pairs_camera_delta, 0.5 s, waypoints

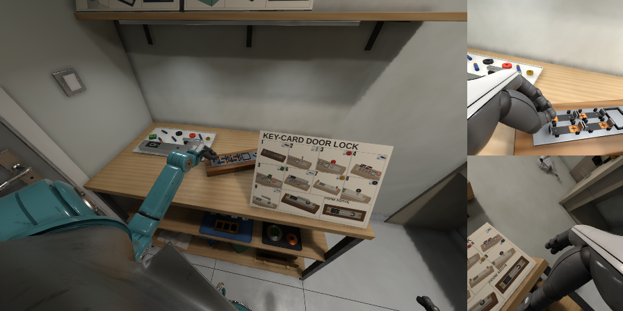R 388 351 344, -29 -57 77, 96 -19 22, 96, tips 15 -12 123, 21 106 124, 4 106 125. L -84 6 736, 67 32 67, 39 63 -68, 0, tips 11 -47 121, 20 -44 121, 4 -54 126. Base. Head 36 42. Camera 1394, 0 -74 -67

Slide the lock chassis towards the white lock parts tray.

R: position x=-1 y=+1 z=-1 rotation rx=+0.1 ry=+0.0 rz=+0.0 | L: position x=-33 y=+15 z=-12 rotation rx=-0.6 ry=-0.8 rz=-0.4 thumb thumb_x=+9 thumb_y=-26 thumb_z=-15 index index_x=-1 index_y=+13 index_z=-8 middle middle_x=+1 middle_y=+16 middle_z=-8 | base forward=+0 left=+0 turn_left=+0.0 | head pan=-0.2 tilt=+0.0
